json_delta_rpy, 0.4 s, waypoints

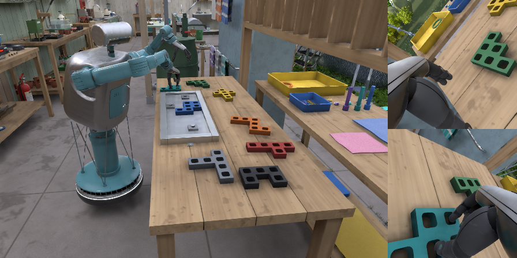R 455 204 887, 0 0 -100, 43 90 0, 26, tips 15 19 125, 15 75 125, 6 43 74. L 418 460 992, 0 0 -100, -98 -17 0, 96, tips 15 12 123, 21 -106 124, 4 -106 125. Base. Camera 1051 -1337 1380, -26 86 -44, 96 29 -1

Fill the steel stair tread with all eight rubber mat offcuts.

{"right": {"position": {"x": -0.5, "y": -0.1, "z": -20.7}, "thumb": {"thumb_x": -0.2, "thumb_y": -0.3, "thumb_z": 0.0}, "index": {"index_x": -0.2, "index_y": 0.4, "index_z": 0.1}, "middle": {"middle_x": 0.0, "middle_y": 0.0, "middle_z": 0.4}}, "left": {"position": {"x": 0.1, "y": -0.2, "z": -0.2}}, "base": {"forward": 0.0, "left": -0.1, "turn_left": 0.0}}
